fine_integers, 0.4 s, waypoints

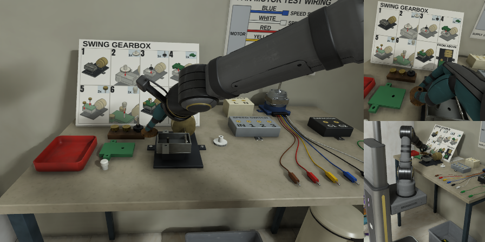R 433 357 948, 19 58 -79, 96 -28 3, 2, tips 12 28 104, 13 48 105, 6 37 54. Base. Camera -33 319 1179, 90 -8 -42, -7 -100 4
43266,35686,94778,-21228,-16136,-7570,186,1241,2770,10401,1347,4767,10477,584,3666,5396,0,0,0

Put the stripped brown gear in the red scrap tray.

43752,46273,93069,-21032,-16316,-7630,0,1348,3963,10023,1508,3734,10102,583,3767,5325,18,23,4
